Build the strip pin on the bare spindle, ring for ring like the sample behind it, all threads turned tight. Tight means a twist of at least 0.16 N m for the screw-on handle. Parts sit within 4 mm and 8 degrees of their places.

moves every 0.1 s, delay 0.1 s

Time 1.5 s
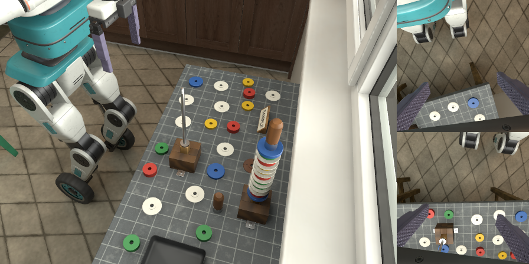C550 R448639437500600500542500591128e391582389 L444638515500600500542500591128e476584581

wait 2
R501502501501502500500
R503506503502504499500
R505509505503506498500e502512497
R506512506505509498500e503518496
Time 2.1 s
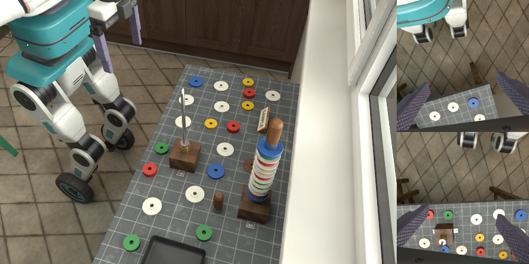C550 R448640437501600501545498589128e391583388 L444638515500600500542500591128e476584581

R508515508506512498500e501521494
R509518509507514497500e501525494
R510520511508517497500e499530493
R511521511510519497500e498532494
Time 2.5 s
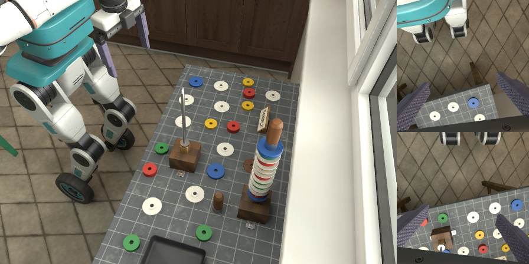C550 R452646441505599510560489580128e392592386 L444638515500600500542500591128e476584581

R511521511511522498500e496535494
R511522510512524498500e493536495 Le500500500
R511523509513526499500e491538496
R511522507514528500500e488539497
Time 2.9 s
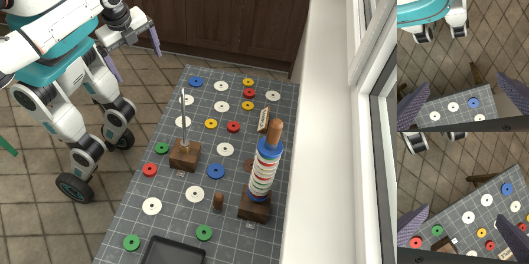C550 R457656446514596523581475553128e390608384 L444638515500600500542500591128e476584581

R511521504515529500500e483538497
R509521502515529501500e480537498
R508521499515530502500e479535500
R507520496514530502500e477532501
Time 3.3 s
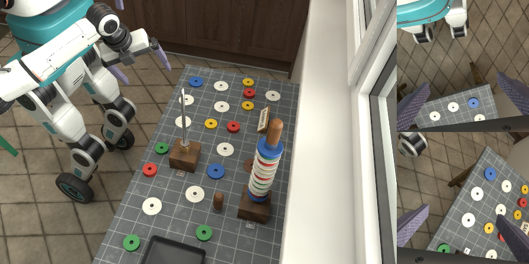C550 R461666448527590535595469506128e383625383 L444638515500600500542500591128e476584581

R505519493514529503500e476530502
R504518491514528503500e475527503
R503518488513527503500e475523503
R501516487512525503500e476520504
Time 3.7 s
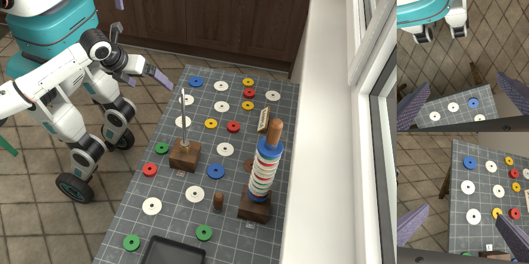C550 R464674445540583539588477457128e373638384 L444638515500600500542500591128e476584581

R499515487510523503500e477517504
R498513488509520503500e479513504
R498511489508517502500e481510503
R498510489506515502500e484508503
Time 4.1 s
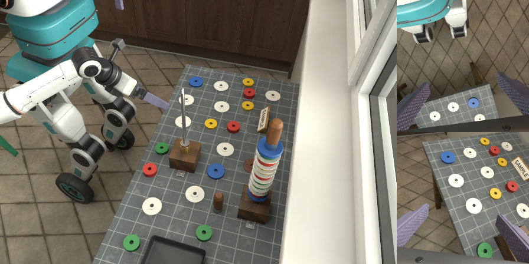C550 R464681439550579536567491426128e363646386 L444638515500600500542500591128e476584581

R497508491505512502500e487506502
R498505494504508501500e490504501
R499503496502505500500e494503501
R499502498501502500500
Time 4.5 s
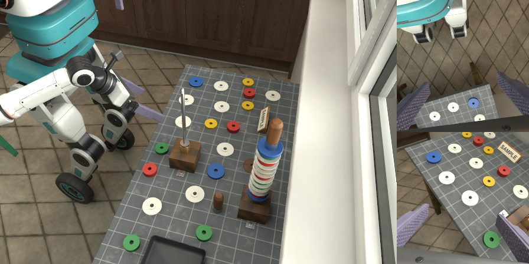C550 R463685435555577533552499415128e357649387 L444638515500600500542500591128e476584581

hold
hold
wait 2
L500500499
L499501498499500501500
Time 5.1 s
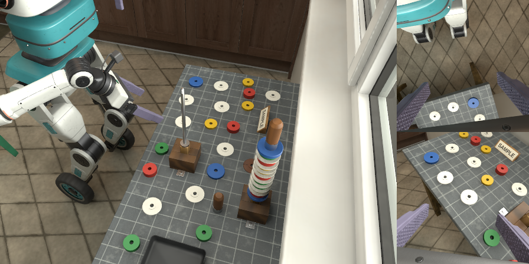C550 R462685434556576533551500414128e356649387 L444638515500600500542500591128e476584581

L498501496498499502500e502506500
L497501495497499503500e503510499
L496501493496499504500e503512500
L496502492496498504500e504515500
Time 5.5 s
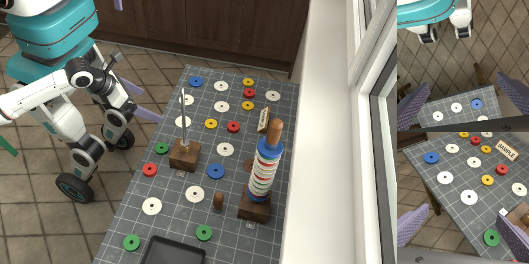C550 R462685434556576533551500414128e356649387 L443639513496600497541505591128e476587581

L496502490495497505500e504518499
L495502489495497506500e504519500
L495501488494497507500e503520500
L495501487493496507500e503524501
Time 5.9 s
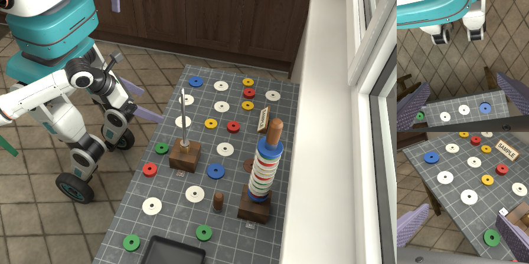C550 R462685435556576533551500414128e356649387 L440640508488599489536515592128e478594581

L496501487493494508500e502526502
L496500487493494509500e501527502
L497500486492493510500e499530504
L498500486492492510500e498532505
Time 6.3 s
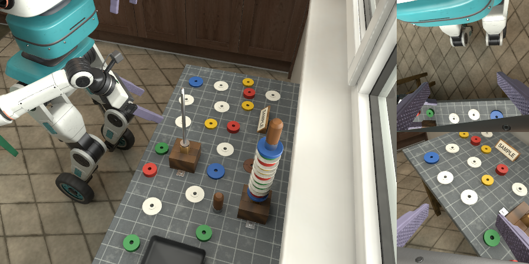C550 R462685435556576533551500414128e356649387 L438640502477594477525529592128e479605581

L500499487492491511500e496533506
L502499488492490511500e493533507
L505500489493488512500e491533507
L508501490493487512500e489532509
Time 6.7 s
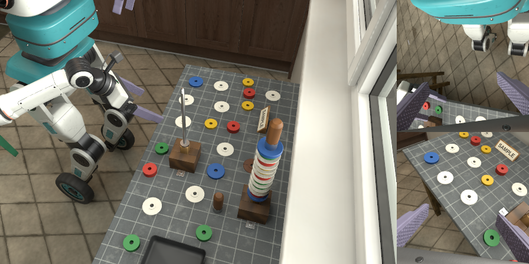C550 R462685434556576533551500414128e356649387 L439639496466586461505543590128e477620584

L511502491494486512500e487534510
L513502493494485513500e484533510
L515504496494485513500e481531512
L518506499496484512500e479530514
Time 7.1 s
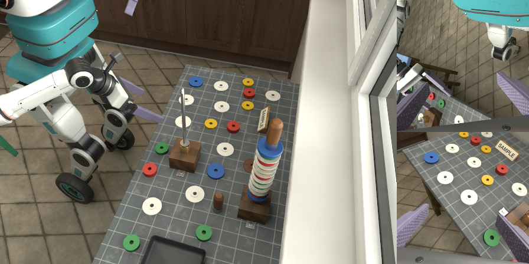C550 R462685435556576533551500414128e356649387 L444640493460574445476549584128e471635588

L520509501497483512500e477527514
L522511504497482512500e475526516
L524514508498481512500e473523517
L524516511500482512500e473520517
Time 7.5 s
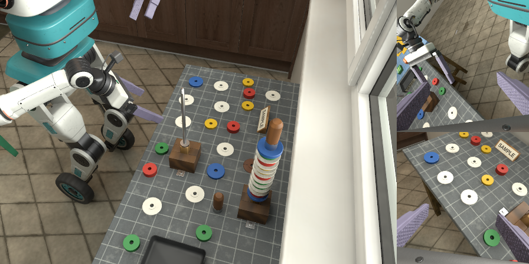C550 R462685435556576533551500414128e356649387 L453645494464563431446546570128e461647595

L524519514501482511500e472517517
L524521517501481511500e470514518
L524522521502481510500e469511518
L522523524503482509500e470508517
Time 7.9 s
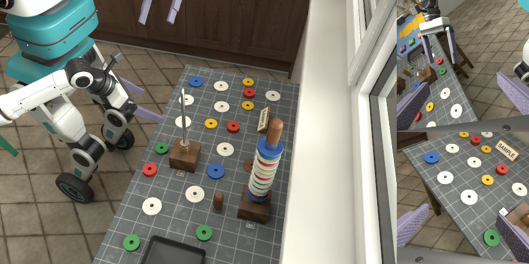C550 R462685435556576533551500414128e356649387 L464653501474558423421533551128e448655603

L520525526504483509500e471505517
L519525528504483508500e472502517
L517524530505484508500e473500517
L514524531506485507500
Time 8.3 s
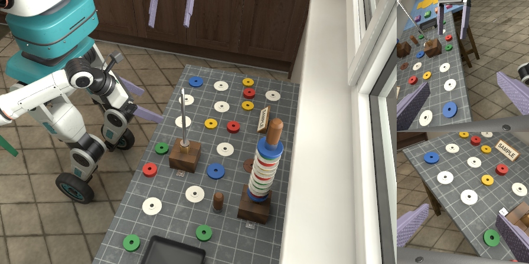C550 R462685435556576533551500414128e356649387 L474664513488560421406519529128e434658611

L513523532506485506500
L511521532506486505500
L509520531506488505500e480493514
L507518530506489505500e482491514
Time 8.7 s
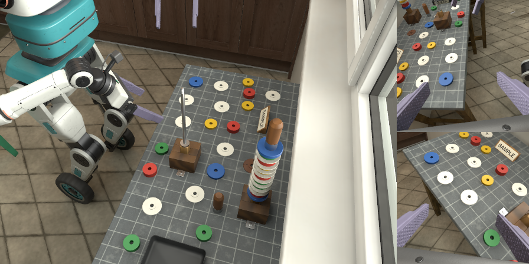C550 R462685435556576533551500414128e356649387 L479674527499566424401508508128e423657617

L506516529506489504500e483491511
L505514527505490503500e484492510
L504512525505492502500e487492509
L503510522505493502500e489493507
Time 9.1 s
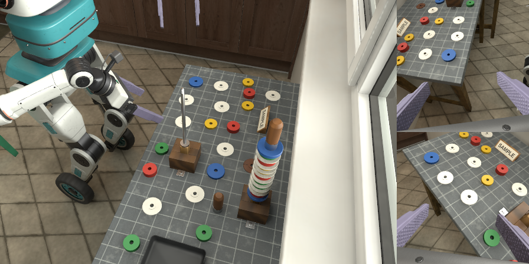C550 R462685435556576533551500414128e356649387 L482681540507571430400502493128e415653623

L502508519504494502500e491493506
L501507516503495502500e493494505
L501505513503497501500e495495504
L501504509502498501500e496496503
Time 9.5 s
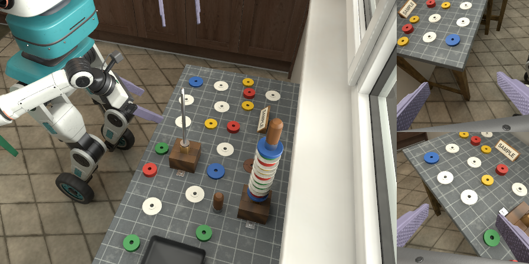C550 R462685435556576533551500414128e356649387 L483684548511575435401500484128e411651625

L500502506501498501500
L500501503
hold
hold
hold
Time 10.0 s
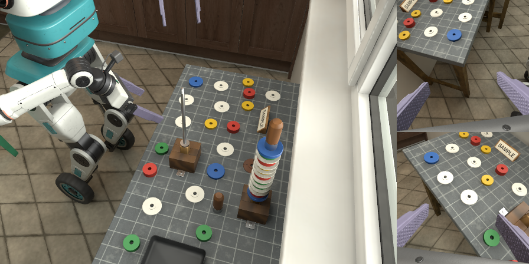C550 R462685434556576533551500414128e356649387 L483685550511576437402500482128e410650626

B500500497
B500500488
B500500477
R500500499500501500500 L500500499 B500500466
B500500456
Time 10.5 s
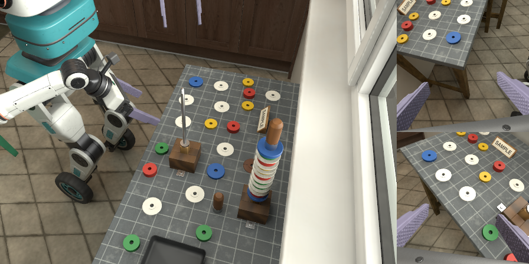C550 R459685431557577531548500412128e351649387 L484685546509576436401500486128e414650625

L500500499 B500500447
R499500499 B500500439
B500500433
B500500428
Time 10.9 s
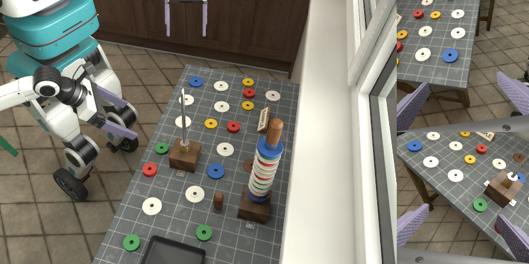C550 R445685417561577521532500405128e331649391 L488685527499576436400500502128e431650616

B500500425
L500500499 B500500424
B500500425
B500500428
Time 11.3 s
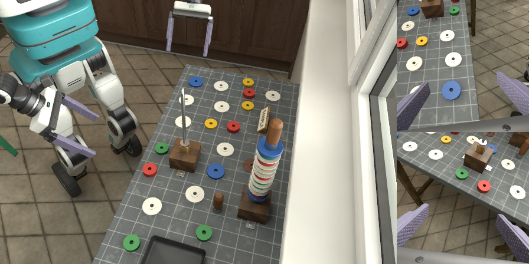C550 R421685402564576506509500400128e304649403 L488685498484577438403500525128e454649598

B500500432
B500500437
B500500444
L500499501 B500500453
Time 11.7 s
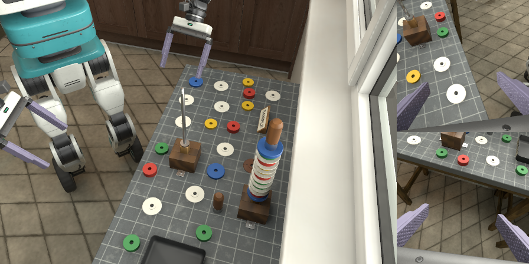C550 R396685393564576492488500401128e282649419 L482685473471577443411500545128e470649578

B500500463
R501500500 L501500501 B500500473
B500500484
R501500500 B502500495
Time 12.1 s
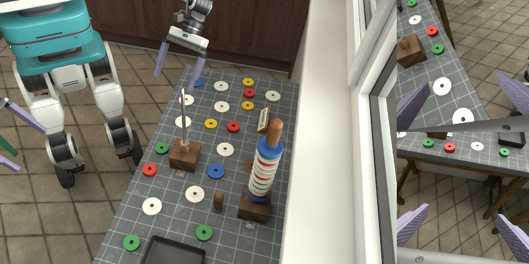C550 R382685390563576485476500403128e272649430 L477685459464577447417500555128e477649565

L500500501 B509500500
B522500501
B536500500
B547500500
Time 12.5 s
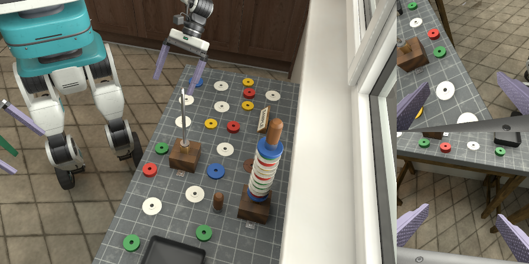C550 R382685386562576484475500403128e273649427 L478685455464576446417500556128e479650560

B554500500
B558500500
B559500500
B557500500
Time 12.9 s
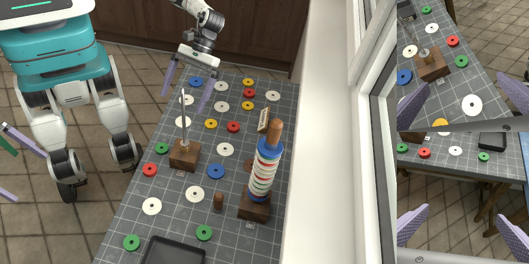C550 R391685364562576484475500403128e281649405 L486685433464576447417500556128e487650538

B551500500
B542500500
B530500500
B517500500
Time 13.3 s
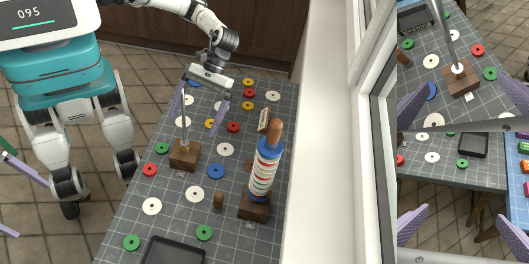C550 R399685342562577484475500403128e290649383 L495685411464577447417500556128e495650516

B505500502
B499500509
B499500519
R501500500 B500500530
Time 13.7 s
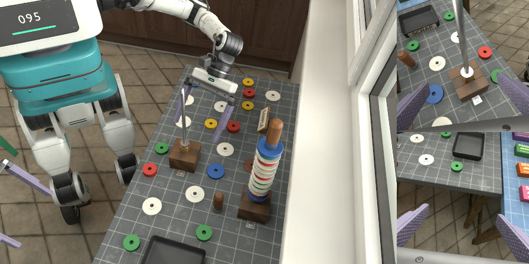C550 R402685339563577485476500403128e292649378 L497685408464577446417500555128e496649514

L501501500 B500500541
R501500501500499500500 B500500551
L500500501 B501500559
B501500565
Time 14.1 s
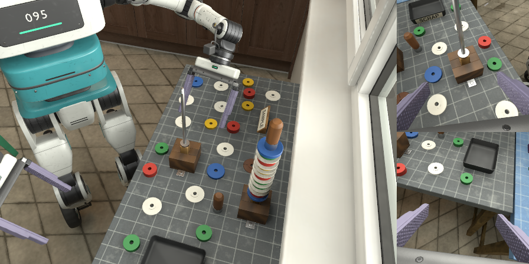C550 R417685342564576493489500401128e303649367 L502685422471576442410500545128e489650527

B500500570
L500500501 B500500574
B500500576
R501500500 B500500575
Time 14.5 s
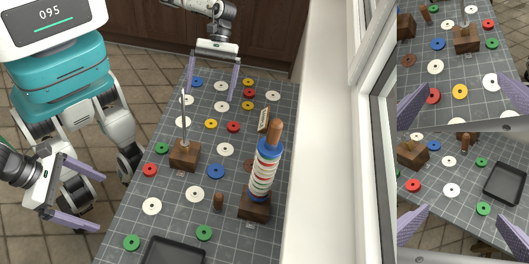C550 R442685351564577507511500401128e325649351 L508685448484576437403500524128e472650547

B500500573
B500500570
B500500565
B500500559
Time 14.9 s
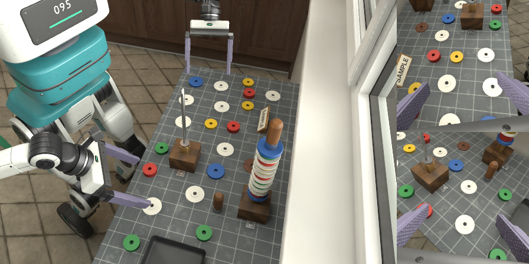C550 R466685366561577521533500406128e352649340 L508685476499576435400500501128e450650564

B500500551
R499500499 L500500499 B500500541
B500500531
B500500520
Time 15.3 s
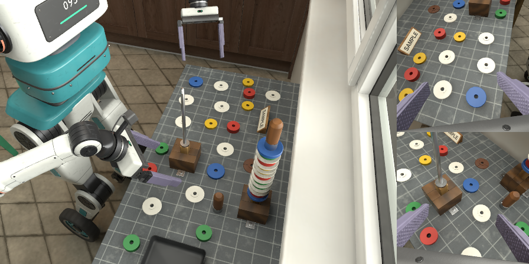C550 R480685380556577531548500412128e372649336 L504685495509576436401500485128e432650573

B500500509
R499500499 L500500499
hold
hold
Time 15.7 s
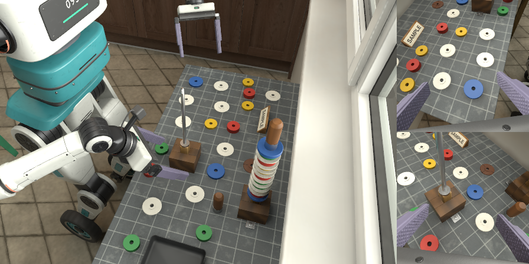C550 R482685384555577533551500414128e376649335 L502685500512576437402500482128e428650575

hold
R512505502500498500460 L504503490500500500460
R526510505500494500460 L510506478500500500460
R536512506500489500460 L515510468500499500460
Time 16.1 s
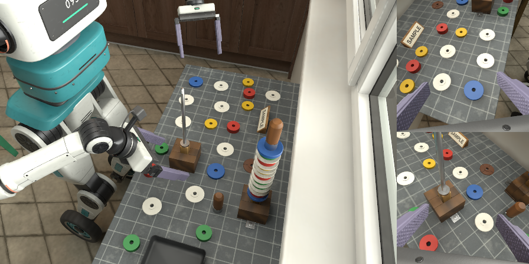C550 R484686384555576534552500415128e378650336 L503685498512576437402500482128e430650575

R540511504500484500460 L517512462
R539510505500482500469 L519512458500499499500e534507486
R536511507499482500500 L520512457500498499461e533514479
R532514508499482499500 L519511457e530519473
